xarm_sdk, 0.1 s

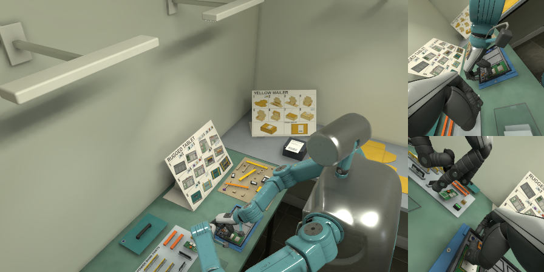R 476 101 10, 13 6 -99, 99 2 13, 10, tips 17 29 107, 18 65 108, 6 44 74. L 457 220 71, 0 0 -100, -42 91 0, 0, tips 21 -44 80, 18 -48 125, 6 -43 74. Base. Camera 14 922 1145, 46 -70 -55, -84 -54 -2
right.set_servo_cartesian([475.5, 101.2, 10.5, 172.4, -3.2, 91.7])
right.set_gripper_position(87)
right.move_thumb(17.4, 29.3, 106.7)
right.move_index(17.6, 64.8, 108.4)
right.move_middle(6.1, 43.6, 73.5)
left.set_servo_cartesian([457.5, 219.5, 71.1, 179.8, -0.1, -154.9])
left.set_gripper_position(0)
left.move_thumb(21.1, -43.9, 80.2)
left.move_index(17.5, -48.0, 124.6)
left.move_middle(5.9, -43.2, 74.2)
base.move(0.0, 0.0, 0.0)

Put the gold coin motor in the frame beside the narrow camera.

right.set_servo_cartesian([476.4, 97.2, 19.5, 172.4, -3.2, 91.7])
right.set_gripper_position(86)
right.move_thumb(17.4, 28.8, 106.6)
right.move_index(17.6, 64.9, 108.3)
right.move_middle(6.0, 43.7, 74.3)
left.move_thumb(21.4, -44.2, 80.5)
left.move_index(17.0, -48.4, 124.7)
left.move_middle(5.8, -43.2, 74.1)
